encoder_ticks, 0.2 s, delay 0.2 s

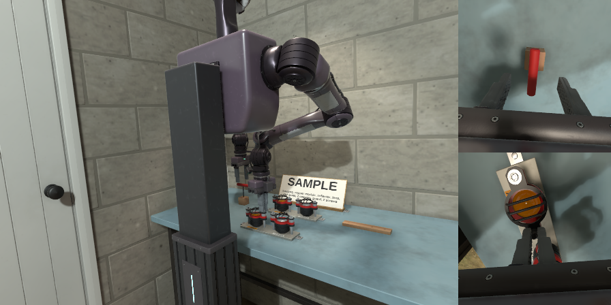R joints 65 4 -112 102 -72 -30 110, 239 34 88, 0 0 -100, 98 -21 0, 8. L joints 81 57 -109 94 -64 -7 37, 457 312 139, 0 0 -100, -100 -1 0, 65. Torso joints 885. Base. Camera -600 -561 439, 74 67 -11, 66 -75 -7
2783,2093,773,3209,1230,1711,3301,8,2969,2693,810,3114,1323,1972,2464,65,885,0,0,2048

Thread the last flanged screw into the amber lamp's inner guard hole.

2755,2105,800,3205,1206,1685,3853,5,2971,2695,811,3116,1321,1972,2465,65,883,0,0,2048
